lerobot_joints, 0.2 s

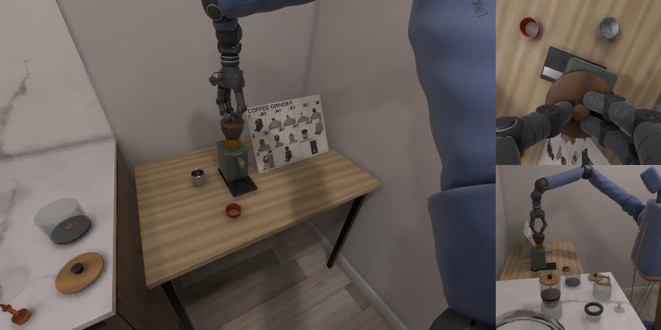R joints 129 24 -128 85 -73 36 120, 864 -195 299, 0 0 -100, 91 42 0, 9, tips 0 -17 176, 15 15 178, -15 14 177. Torso joints 564. Base. Head -17 37. Camera 139 -30 634, 76 -23 -61, -30 -96 0
{"j1.pos": 128.5, "j2.pos": 24.0, "j3.pos": -127.6, "j4.pos": 85.3, "j5.pos": -73.4, "j6.pos": 36.1, "j7.pos": 120.1, "grip.pos": 6, "thumb_x.pos": 0.0, "thumb_y.pos": -17.4, "thumb_z.pos": 176.0, "index_x.pos": 15.2, "index_y.pos": 15.2, "index_z.pos": 177.8, "middle_x.pos": -15.2, "middle_y.pos": 14.0, "middle_z.pos": 177.5, "t1.pos": 564.3, "forward.pos": 0.0, "left.pos": 0.0, "turn_left.pos": 0.0, "pan.pos": -17.2, "tilt.pos": 37.0}

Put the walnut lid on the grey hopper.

{"j1.pos": 128.4, "j2.pos": 24.0, "j3.pos": -127.6, "j4.pos": 85.3, "j5.pos": -73.3, "j6.pos": 35.9, "j7.pos": 120.2, "grip.pos": 10, "thumb_x.pos": 0.0, "thumb_y.pos": -20.8, "thumb_z.pos": 175.9, "index_x.pos": 15.2, "index_y.pos": 18.7, "index_z.pos": 177.7, "middle_x.pos": -15.2, "middle_y.pos": 17.6, "middle_z.pos": 177.4, "t1.pos": 564.1, "forward.pos": 0.0, "left.pos": 0.1, "turn_left.pos": 0.0, "pan.pos": -17.1, "tilt.pos": 37.0}
